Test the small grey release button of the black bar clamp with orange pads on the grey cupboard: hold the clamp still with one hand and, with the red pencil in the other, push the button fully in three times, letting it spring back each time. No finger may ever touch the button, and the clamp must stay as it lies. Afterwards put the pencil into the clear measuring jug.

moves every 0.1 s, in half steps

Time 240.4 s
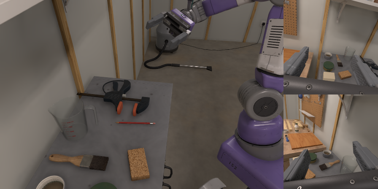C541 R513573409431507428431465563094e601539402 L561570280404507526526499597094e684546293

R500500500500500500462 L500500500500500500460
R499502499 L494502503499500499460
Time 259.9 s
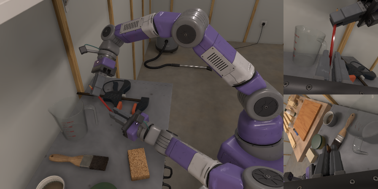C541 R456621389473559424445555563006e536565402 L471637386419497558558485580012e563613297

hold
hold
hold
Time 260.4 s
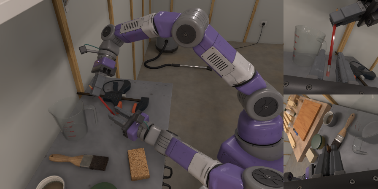C541 R456620389473559424445555563006e536564401 L471637386419497558558485580026e563613297

R490466499507502507500 L527502479
R483446497511504511500 L538502470497498497500e509464463
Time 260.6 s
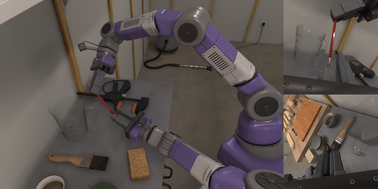C541 R455618389472560425444553564006e537563401 L473638384419497558558485580026e563611293

R476436496514504514500 L544500468492496491534
R472436494514506517500 L544496470484494484500
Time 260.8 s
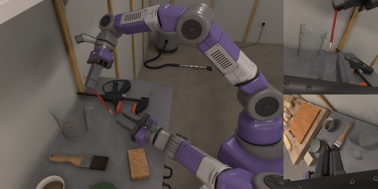C541 R452610389467563430442545568006e539560399 L479638380418501557556486581026e565605290

R460446494517506520500 L538496470482492479500
R449462497520506523500 L535492473479490476500
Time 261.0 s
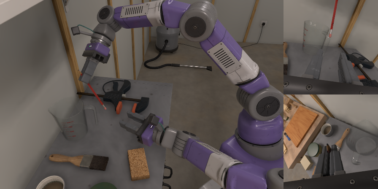C541 R449605388462564433441539571006e540558398 L482637377417508555554487583036e567596288

R439474496520508523500 L534492475477490474500
R434480496520508523500 L533492473479490476500
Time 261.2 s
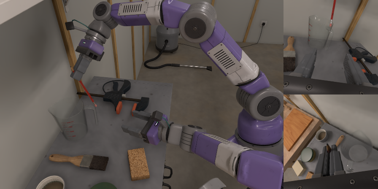C541 R441600388453566441440525576006e539559396 L487636373416523549548490587060e570584289

R431486496521508524500 L528492477483492480500
R425494496521508521500 L520494486489494486500
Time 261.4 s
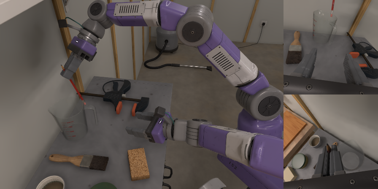C541 R434599387446566448441514579006e537561394 L490635370417533545545492589060e574576291

R431498498517508517500 L511498492492496491500
R446502500510504513500 L503500497
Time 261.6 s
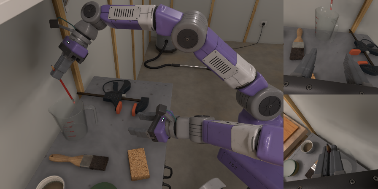C541 R428598387441566453442506581006e533565392 L492635370417536543544493590060e576572293

R469502500506502508500
hold
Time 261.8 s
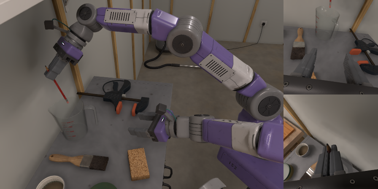C541 R423599387438565455442501582006e531567392 L492635369417537542543494590060e576572293

hold
hold
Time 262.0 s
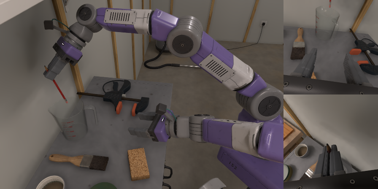C541 R422598387437564456443500582006e531567392 L492635369417537542543494590060e576572293

hold
R500512503
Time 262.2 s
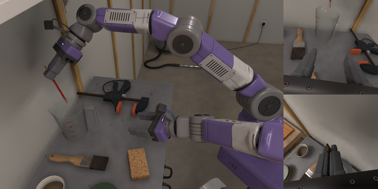C541 R422598387437564456443500582006e531567392 L492635369417537542543494590060e576572293

R501528501
R503552503
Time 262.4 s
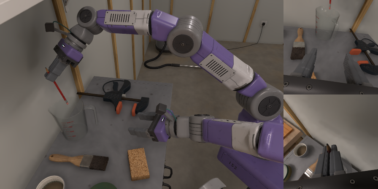C541 R422601387437564456443500582006e531567392 L492635369417537542543494590060e576572293

R506570503
R506580506
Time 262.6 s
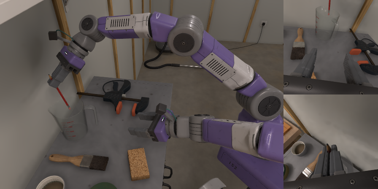C541 R423607387437564456443500582006e531567392 L492635369417537542543494590060e576572293

R506582506
R507582504
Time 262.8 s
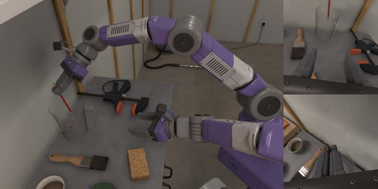C541 R423616388437564456443500582006e531567393 L492635369417537542543494590060e576572293

R507576504e492514500
R506562503
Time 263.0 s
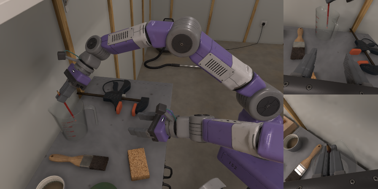C541 R424627389437564456443500582006e530569394 L492635369417537542543494590060e576572293

R504550501
R503538503
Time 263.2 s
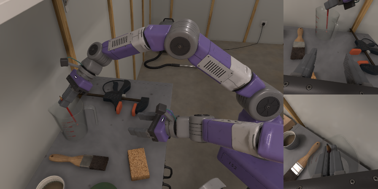C541 R425633389437564456443500582006e529570394 L492635369417537542543494590060e576572293

R503532503
R501522501
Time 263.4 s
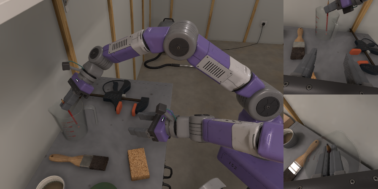C541 R425635389437564456443500582006e529571395 L492635369417537542543494590060e576572293

R501514499
hold
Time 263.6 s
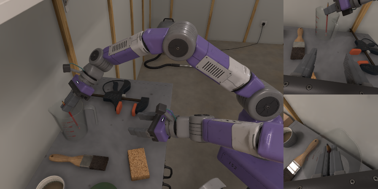C541 R425638389437564456443500582006e528572395 L492635369417537542543494590060e576572293

hold
hold
hold
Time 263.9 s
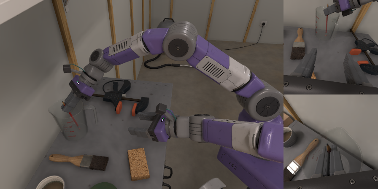C541 R425638389437564456443500582006e528572395 L492635369417537542543494590060e576572293

R499500501500500500514
hold
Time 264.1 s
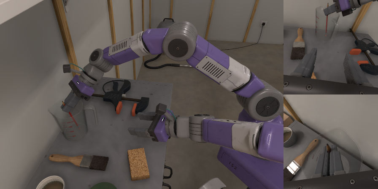C541 R425638389437564456443500582006e528572395 L492635369417537542543494590060e576572293

R500500500
hold
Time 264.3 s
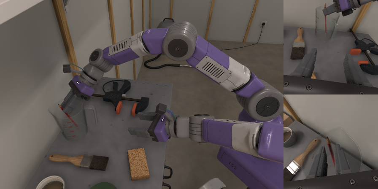C541 R425638389437564456443500582020e528572395 L492635369417537542543494590060e576572293

hold
R504490501
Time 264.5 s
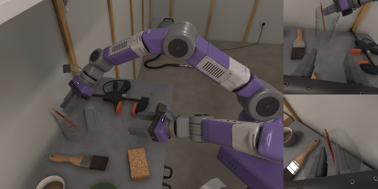C541 R425638389437564456443500582020e528572395 L492635369417537542543494590060e576572293

R510478504
R520460509
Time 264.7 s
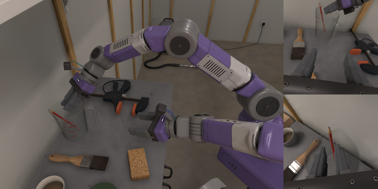C541 R426636390437564456443500582020e529570395 L492635369417537542543494590060e576572293

R528446511
R540440509
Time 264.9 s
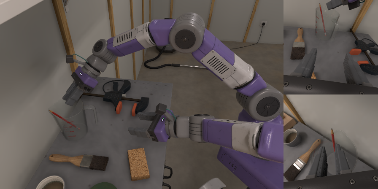C541 R429630391437564456443500582020e533566395 L492635369417537542543494590060e576572293

R549444504500500500540
R562448500
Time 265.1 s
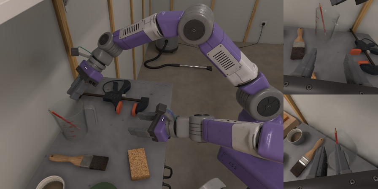C541 R436622391437564456443500582020e538560396 L492635369417537542543494590060e576572293

R572452496
R574456492
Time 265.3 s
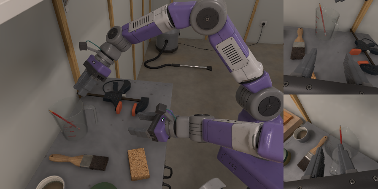C541 R442618391437564456443500582031e546553397 L492635369417537542543494590060e576572293

R569462493
R551472494
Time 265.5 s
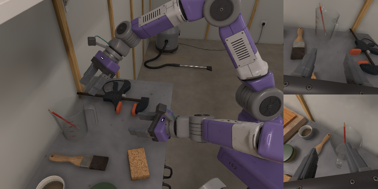C541 R450613390437564456443500582060e554548398 L492635369417537542543494590060e576572293

R531482497
R514492500
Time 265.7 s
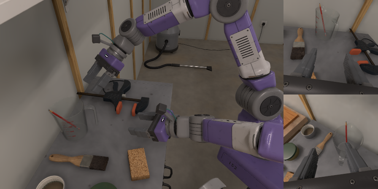C541 R454611390437564456443500582060e558546398 L492635369417537542543494590060e576572293

hold
hold
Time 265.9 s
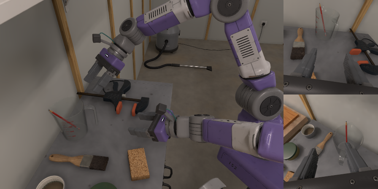C541 R454611390437564456443500582060e559546399 L492635369417537542543494590060e576572293

hold
hold
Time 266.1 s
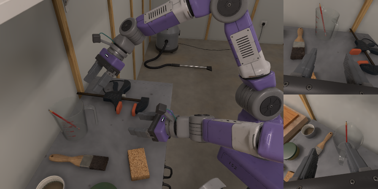C541 R454611390437564456443500582060e559546399 L492635369417537542543494590060e576572293

hold
hold
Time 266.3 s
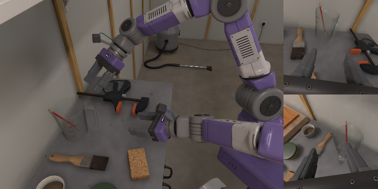C541 R454611390437564456443500582060e559546399 L492635369417537542543494590060e576572293

hold
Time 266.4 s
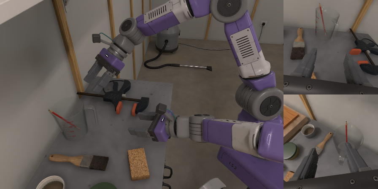C541 R454611390437564456443500582060e559546399 L492635369417537542543494590060e576572293

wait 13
R501500499
done
